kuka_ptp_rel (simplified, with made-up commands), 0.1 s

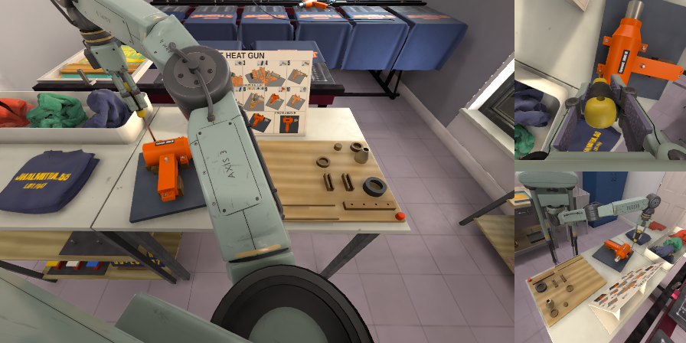R joints -33 114 -96 42 -72 106 119, 603 529 230, 4 -4 -100, -68 -73 0, 30. Torso joints 611. Base. Head 20 50. Camera 228 26 537, 60 22 -77, 34 -94 0

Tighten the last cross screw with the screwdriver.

PTP_REL {A1 -0.14, A2 0.02, A3 -0.31, A4 -0.43, A5 0.63, A6 0.32, A7 7.47}
GRIP(21.5)
